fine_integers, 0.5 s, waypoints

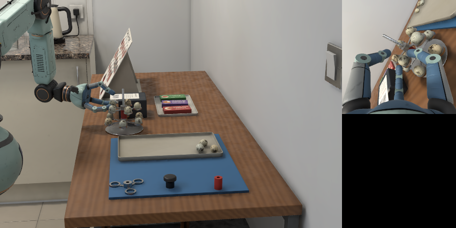R 481 135 104, 68 -72 -11, -10 6 -99, 42, tips 0 -29 146, 25 15 146, -25 15 146. Base. Camera -391 -1524 637, 54 79 -30, 82 -57 -1
48130,13464,10448,-7798,18888,-17038,4190,0,-2875,14642,2496,1451,14644,-2518,1487,14606,0,0,0

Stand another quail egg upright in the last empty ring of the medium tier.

48145,13473,10607,-7506,18624,-17089,1789,0,-1615,14642,1568,868,14656,-1478,803,14615,4,-6,1
